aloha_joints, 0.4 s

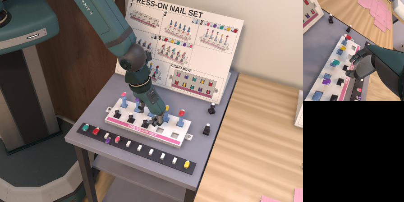R joints -34 49 95 20 12, 513 327 58, -35 -8 -93, 86 36 -35, 30, tips 15 25 125, 24 70 126, 7 70 126. Torso joints 650. Base. Camera 1100 -26 828, -59 37 -72, 51 86 2
[-0.586, 0.852, 1.654, 0.347, 0.218, 0.31, 0.015, 0.025, 0.125, 0.024, 0.070, 0.126, 0.007, 0.070, 0.126, 0.650, 0.000, 0.000, 0.000]

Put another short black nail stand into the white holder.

[-0.635, 0.926, 1.395, 0.458, 0.164, 0.34, 0.015, 0.023, 0.124, 0.024, 0.070, 0.125, 0.007, 0.071, 0.125, 0.650, 0.000, 0.000, 0.000]
